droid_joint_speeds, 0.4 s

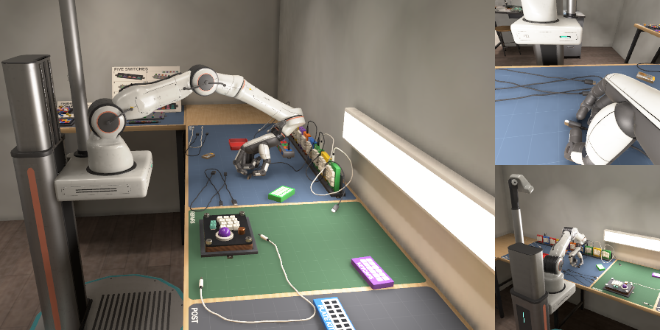R joints -15 66 55 -126 -133 99, 567 107 5, -21 -45 -87, -91 42 0, 7, tips 25 47 153, 25 88 155, 9 62 102, -14 57 91, -30 56 82. Torso joints 498. Base. Camera 353 -1505 659, 12 93 -35, 99 -12 1

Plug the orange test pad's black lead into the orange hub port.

[0.00, 0.06, -0.04, 0.00, 0.01, 0.01, 0.90, 0.000, 0.000, 0.000, 0.000, 0.000, 0.000, -0.002, -0.001, -0.002, 0.000, 0.000, 0.000, 0.000, 0.000, 0.000, -0.001, 0.000, 0.000, 0.000]
